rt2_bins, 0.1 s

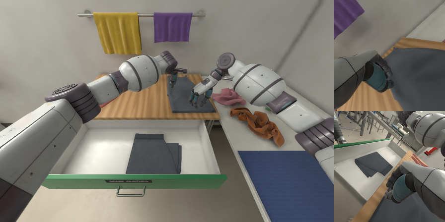R 781 -189 230, 1 0 -100, -24 97 0, 13, tips 22 41 153, 30 75 154, 6 75 154. L 1009 -43 241, 15 3 -99, -97 22 -14, 13, tips 21 -41 153, 29 -75 154, 6 -75 155. Base. Head 0 42. Camera 236 0 673, 74 0 -67, 0 -100 0

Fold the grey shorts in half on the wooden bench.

0 128 128 128 128 128 128 226 128 128 128 128 128 128 128 128 128 124 129 126 128 134 131 226 128 128 128 128 128 128 128 128 128 128 128 128 128 128
